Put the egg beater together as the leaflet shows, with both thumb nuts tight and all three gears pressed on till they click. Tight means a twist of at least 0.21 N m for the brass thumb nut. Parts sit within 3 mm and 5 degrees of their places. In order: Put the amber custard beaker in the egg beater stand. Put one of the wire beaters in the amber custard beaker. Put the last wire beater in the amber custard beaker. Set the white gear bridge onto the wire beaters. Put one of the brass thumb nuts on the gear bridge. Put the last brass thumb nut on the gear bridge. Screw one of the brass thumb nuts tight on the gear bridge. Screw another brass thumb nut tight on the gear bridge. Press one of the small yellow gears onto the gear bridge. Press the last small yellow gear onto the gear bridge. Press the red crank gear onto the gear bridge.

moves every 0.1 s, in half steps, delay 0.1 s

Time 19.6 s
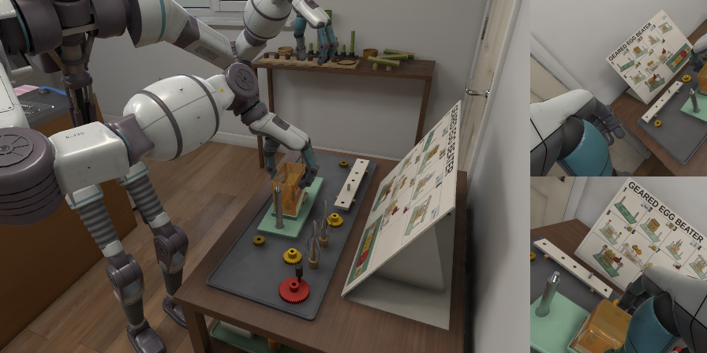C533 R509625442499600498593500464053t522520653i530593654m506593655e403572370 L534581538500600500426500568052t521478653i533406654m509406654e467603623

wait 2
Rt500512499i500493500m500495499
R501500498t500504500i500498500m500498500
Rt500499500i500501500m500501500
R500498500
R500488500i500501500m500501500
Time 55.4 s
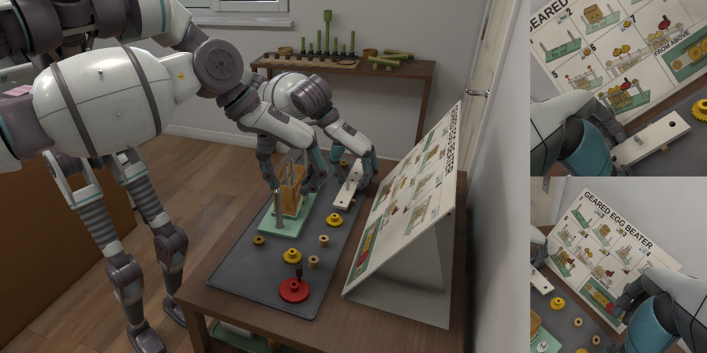C533 R508600399500600500598500479038t521529653i534587655m509587654e378552352 L552646463504600500410503543030t522467653i534417655m509416654e486622578

Lt502477494i499512497m499512496
hold
hold
hold
L500466500
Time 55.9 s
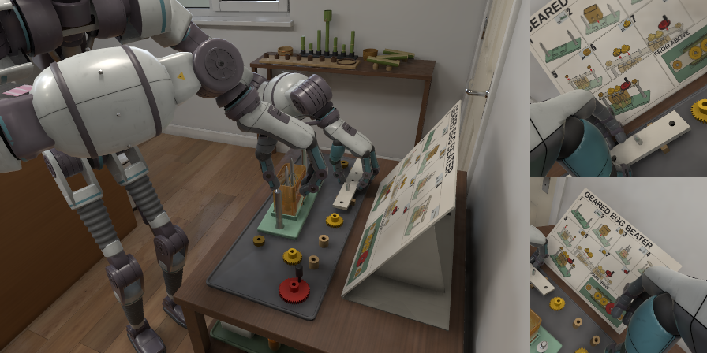C533 R507600399500600500598500479038t521529653i534587655m509587654e378552352 L552645463504600500410503543030t522468653i534417655m509417654e486622578

L500432500
R500498500 L502410501
L499412502
L500418500502506501500
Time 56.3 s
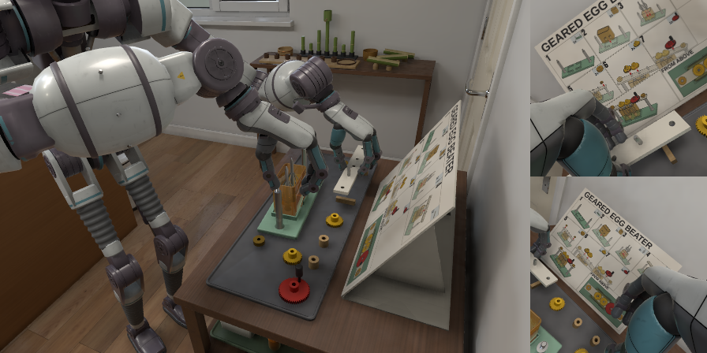C533 R508600399500600500598500479038t521529653i534587655m509587654e378552352 L552632463504600499410504543030t522468653i534417655m509417654e490619577

L500432500502514501500
L498452499502526501500
L496468500501534503500
L496478500501538503500e518468528
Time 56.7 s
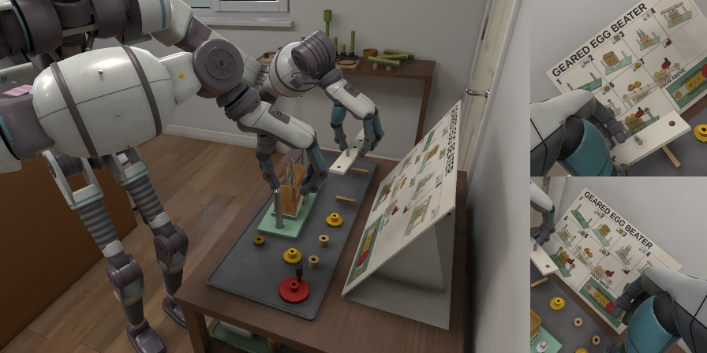C533 R508600399500600500598500479038t521529653i534587655m509587654e378552352 L551619462503600500416503555030t522468653i534417655m509417654e495614576

L492480498500540500500
L488482497500540500500
L486484496501540503500
L486484496501540503500
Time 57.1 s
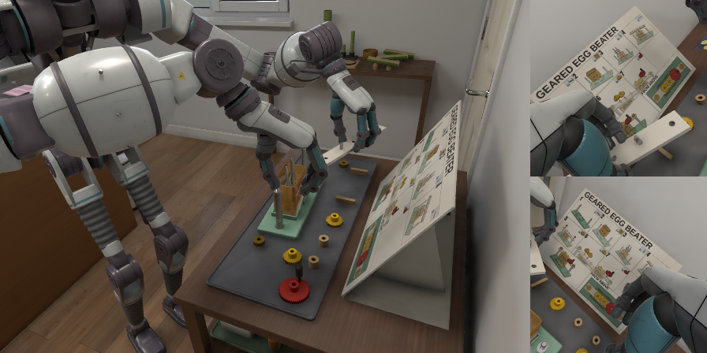C533 R508600399500600500598500479038t521529653i534587655m509587654e378552352 L549615462503600500435502576030t522468653i534417655m509417654e499607581

L483486494499540502500
L483490494499540502500
L483490494501540503500
L481492493501540503500
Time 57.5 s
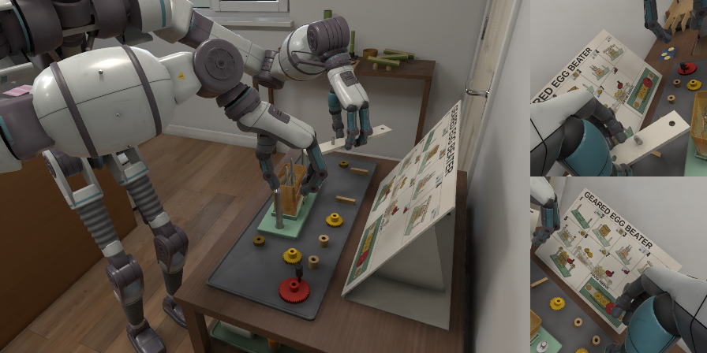C533 R508600399500600500598500479038t521529653i534587655m509587654e378552352 L546612461502600500460501592030t522468653i534417655m509417654e501603583

L481492493501540503500
L481494493499540502500
L481492493499538502500
L480496495501538503500
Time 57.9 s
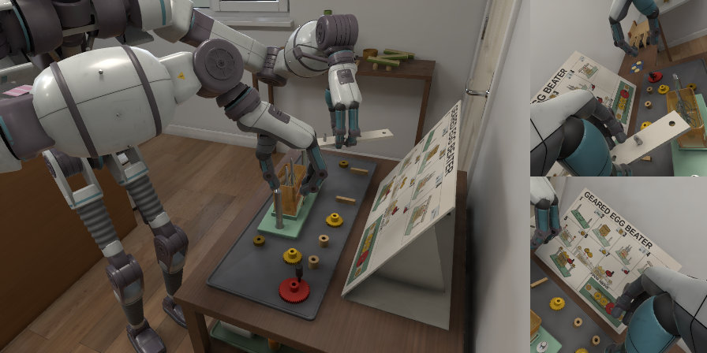C533 R508600399500600500598500479038t521529653i534587655m509587654e378552352 L542610459501600500488500599030t522468653i534417655m509417654e504600582

L479496492502540501500t503477494i498512497
L479496492502540501500
L479496492501540503500
L479496492501538503500
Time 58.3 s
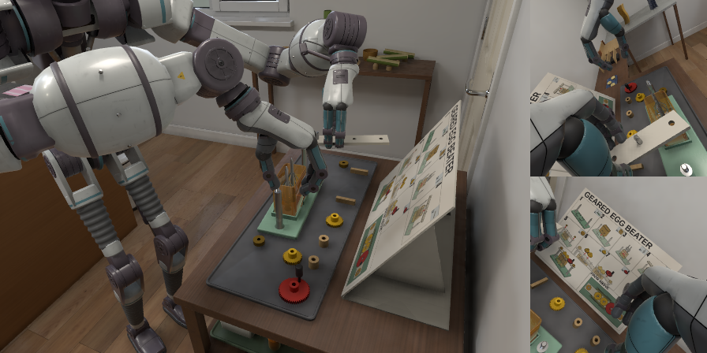C533 R508600399500600500598500479038t521529653i534587655m509587654e378552352 L537609458501600501520499598030t522468653i533417655m509417654e507599577

L481498493501538503500
L481496493499540502500
L479498492499540502500
L479498492502538501500
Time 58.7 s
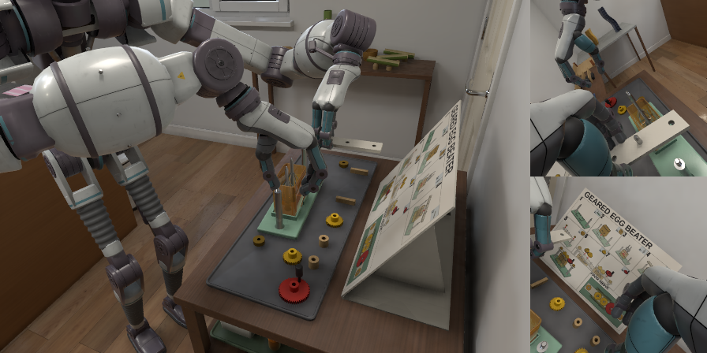C533 R508600399500600500598500479038t521529653i534587655m509587654e378552352 L533609456500600500544500590030t522468653i533417655m509417654e509598572

L479496492502538501500
L479496492501540503500
L481496493501540503500
L479498492502538501500
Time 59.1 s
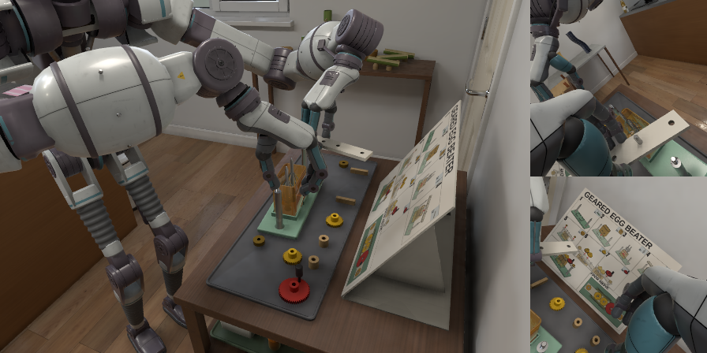C533 R508600399500600500598500479038t521529653i534587655m509587654e378552352 L529608455499600501568500573030t522468653i533417655m509417654e511598565

L479498492502538501500e518476475
L479498492501540503500e523464480
L481496493499540502500e527456484
L479498492499538502500e528452487
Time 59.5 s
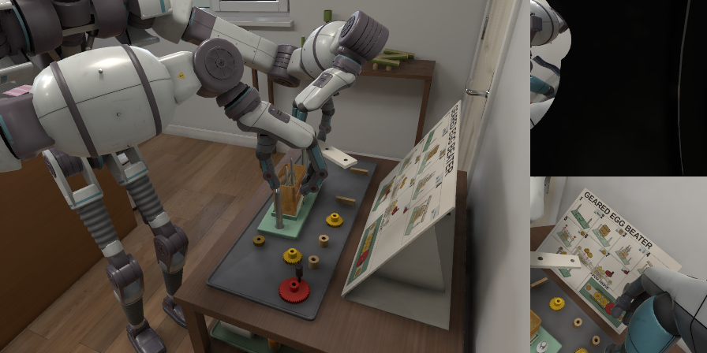C533 R508600399500600500598500479038t521529653i534587655m509587654e378552352 L524608453498600501586501551030t522468653i533417655m509417654e514594559

L478498494502538501500e529448485
L478496494502538501500e526446482
L479500492499540502500e525448479
L479500492499540502500e524450478
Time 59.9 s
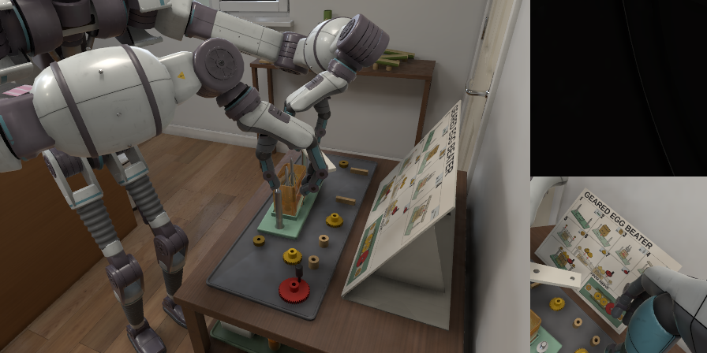C533 R508600399500600500598500479038t521529653i534587655m509587654e378552352 L520608452498600502597501524030t522468653i533417655m509417654e520583556

L479500492501538503500m500510497e521450475
L479498492501538503500e519450474
L479500492499538502500e517450473
L478506494499540502500e516452470
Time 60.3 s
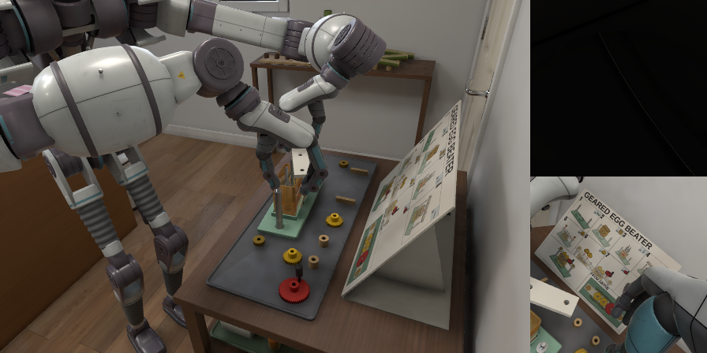C533 R508600399500600500598500479038t521529653i534587655m509587654e378552352 L515608451498600502600503495030t522468653i533417655m509417654e525572550

L481504493499538502500e515452469
L485508495499534502500e511460472
L490510498499528502500e508468477
L496506498500516500500e504480486
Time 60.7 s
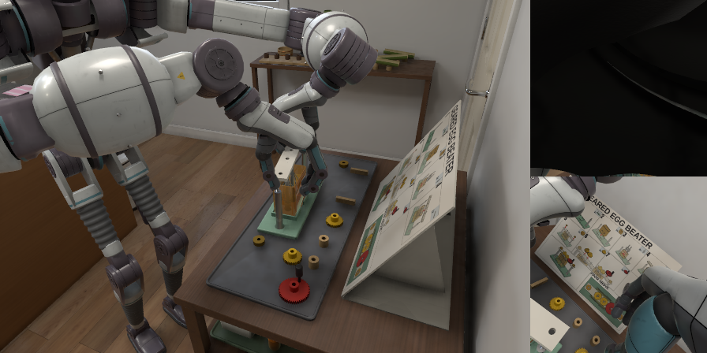C533 R508600399500600500598500479038t521529653i534587655m509587654e378552352 L512610449497600502595503469030t522468653i533417655m509417654e528563544

hold
L500498500500500500500
hold
hold
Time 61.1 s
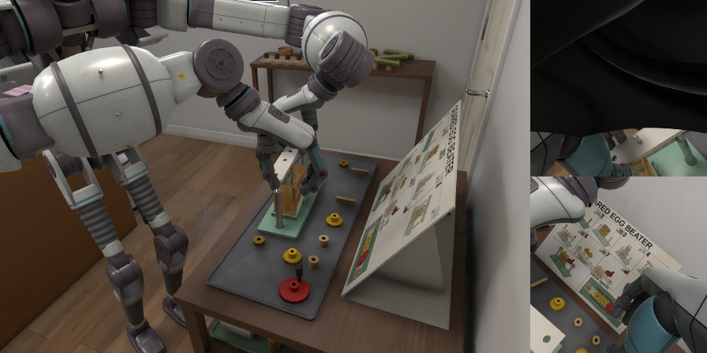C533 R508600399500600500598500479038t521529653i534587655m509587654e378552352 L511610449497600502594504465030t522468653i533417655m509417654e528561543

hold
Le503488499
Le506470501
Le508456502
Le509452500
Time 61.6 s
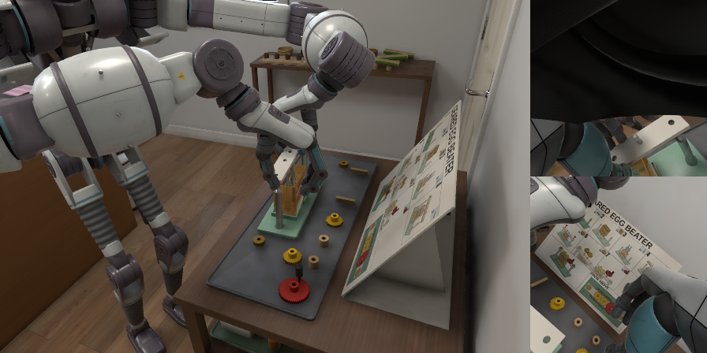C533 R508600399500600500598500479038t521529653i534587655m509587654e378552352 L511610449497600502594504465030t522468653i533417655m509417654e529558543

Le507450499
Le505452498
L500498500e504450495
Le504452497
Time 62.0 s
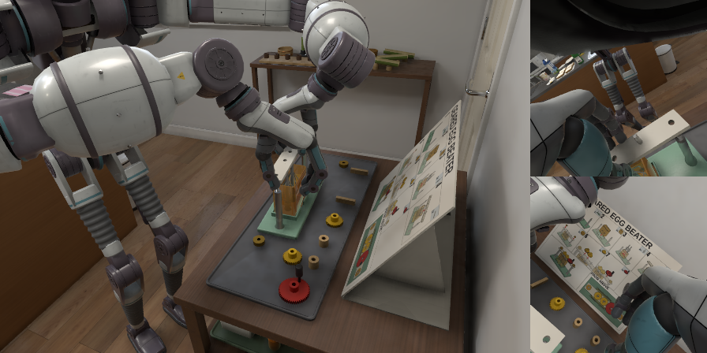C533 R508600399500600500598500479038t521529653i534587655m509587654e378552352 L512610449497600502594503465030t522468653i533417655m509417654e530548543

Le503460495
Lt501477493
L499500502502500501500
hold
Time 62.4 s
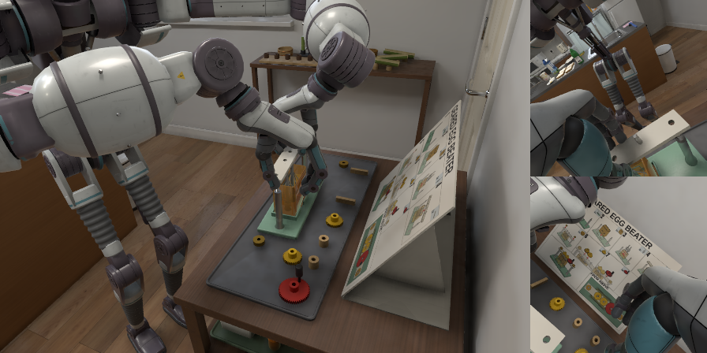C533 R507600399500600500598500479038t521529653i534587655m509587654e378552352 L512610449497600502594503465030t522467653i533417655m509417655e531540542

L500498500
hold
hold
L503502499497500501500
L507504499495500502500
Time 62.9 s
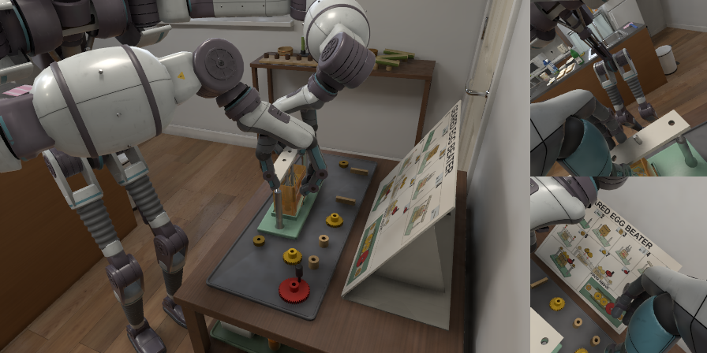C533 R508600399500600500598500479038t521529653i534587655m509587654e378552352 L512610449497600502594504465030t522467653i533417655m509417655e531540542

L507506499
L503508499
L498512499
L498512499
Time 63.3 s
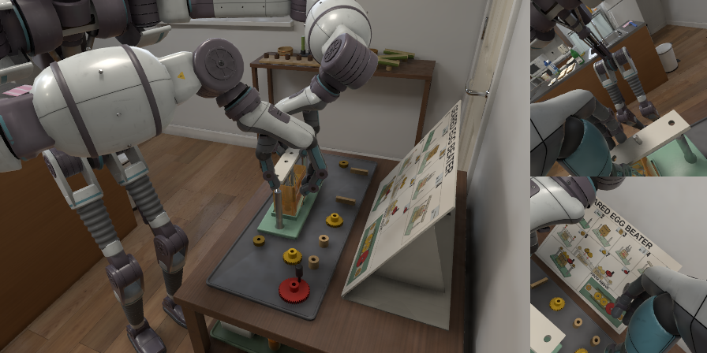C533 R508600399500600500598500479038t521529653i534587655m509587654e378552352 L513612449496600500594504465030t522467653i533417655m509417655e531541542

L500514500
L502514501
L500512500
L500510500
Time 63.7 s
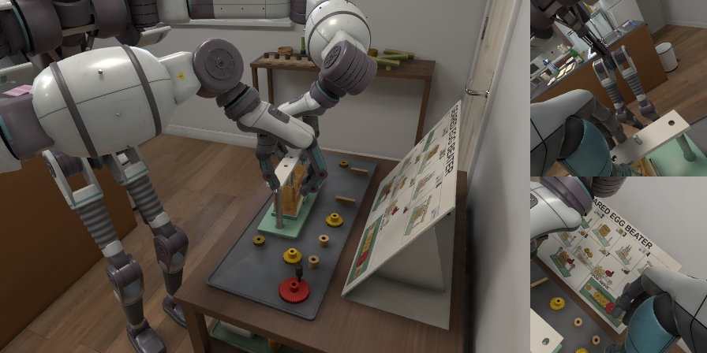C533 R508600399500600500598500479038t521529653i534587655m509587654e378552352 L512614449496600500594504465030t522467653i533417655m509417655e531543542

L500512500
L500516500e500500500
L500518500
L500516500
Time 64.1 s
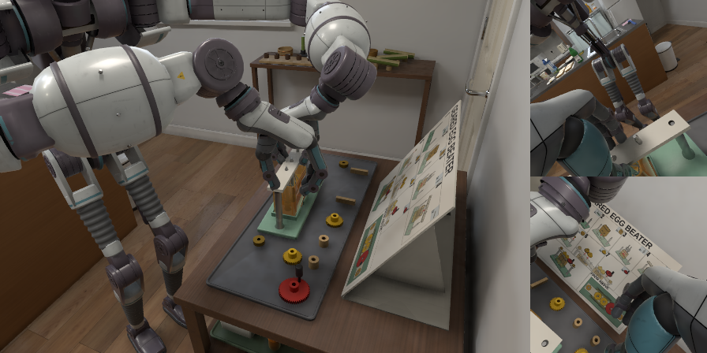C533 R508600399500600500598500479038t521529653i534587655m509587654e378552352 L513617449496600500594504465030t522467653i533417655m509417655e531543542

hold
hold
hold
Lt501488497i499506498m500506498
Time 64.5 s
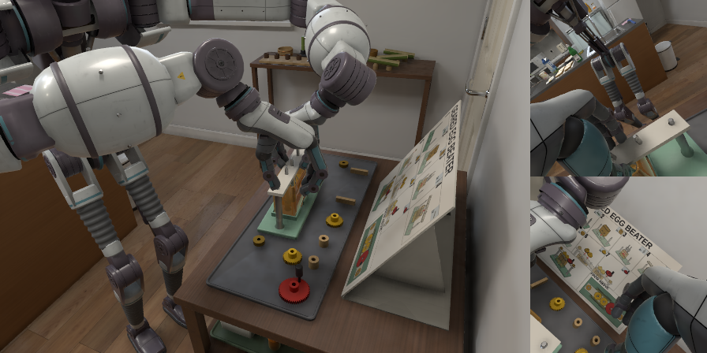C533 R508600399500600500598500479038t521529653i534587655m509587654e378552352 L513619449496600500594504465030t522467653i533417655m509417655e531544542

Lt499500500i500501500m500501500
Lt500501500i500499500m500499500
Li500499500
Lt500500499i500499500m500499500
Li500499500m500499500
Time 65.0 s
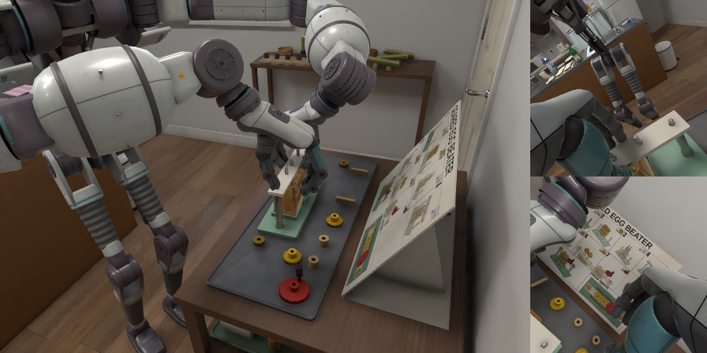C533 R508600399500600500598500479038t521529653i534587655m509587654e378552352 L513619449496600500594504465034t521470653i533415655m509415655e531544542

Lt500504500i500495500m500495500
Lt500508501i500492500m500492500
Lt500509501i500492500m500492500
Lt500505500
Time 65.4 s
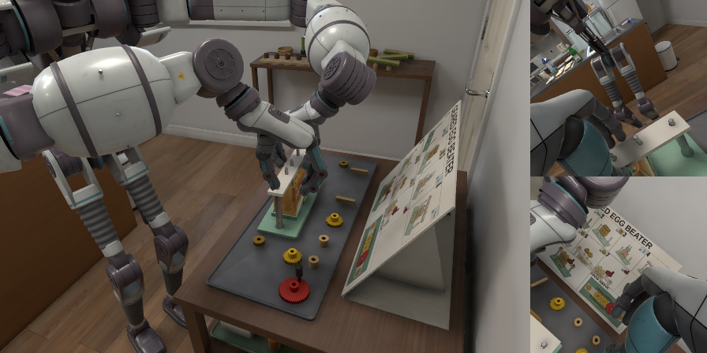C533 R508600399500600500598500479038t521529653i534587655m509587654e378552352 L513619449496600500594504465043t521473653i533411655m509410655e531544542

hold
R497506501 L500492500t500494500i500504500m500504500
R488520507 L500466500t500493500i500506500m500506500
R476540517 L501440503500496500500i500506500m500506500
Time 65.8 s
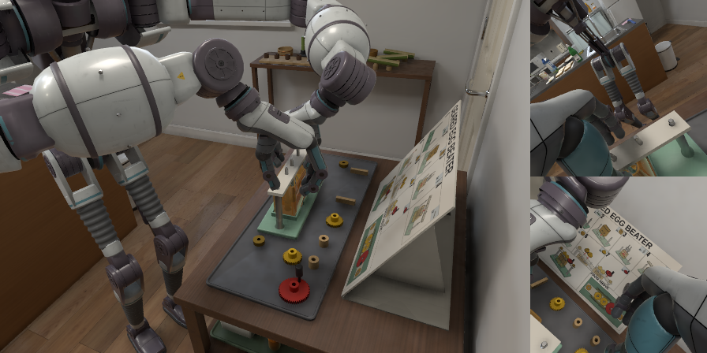C533 R507600399500600500598500479038t521529653i534587655m509587654e378552352 L513619449496600500594504465050t521477653i534407655m509406655e531544542

R464560525501500498500 L508426511500486500500t500496499i500502499m500503499e501466525
R455574530499500497500 L520432523500476500500t500501500i500501500e500466547
R451578532499500497500 L538458540500466500500t500501500i500501500m500502500e496480569
R453580533499500497500 L553488556500462500500t500495499i500504499m500504499e493496581
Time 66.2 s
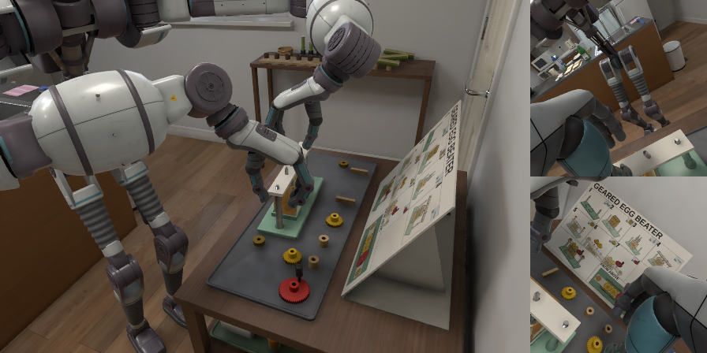C533 R501612404501600500598499479038t521529653i534587655m509587654e373559351 L515605451496600500597503474039t521471653i533412654m509412654e531538548

R457580530 L560510564502462501500t501489498i500506499m500506499e489502588
R459578529501500498500 L559522563502462501500t500500501i500499500m500499500e487506583
R470566521 L558524561500462500500t500504501i500497501e485508579
R481546511 L558524559500462500500e481506577
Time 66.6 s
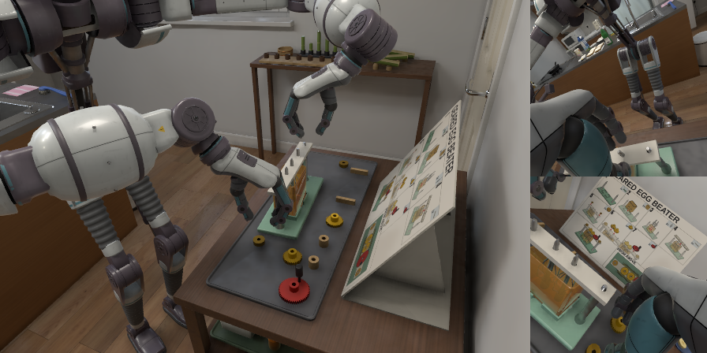C533 R491630411503600499598497479038t521529653i534587655m509587654e365572352 L528606466496600499600504505032t522467653i534415654m509415654e528538569

R491524505 L556526560500460500500e479506572
L556532560500460500500t500501500e478508569
L555536557501462498500e478508565
L551544555501462498500e479510559
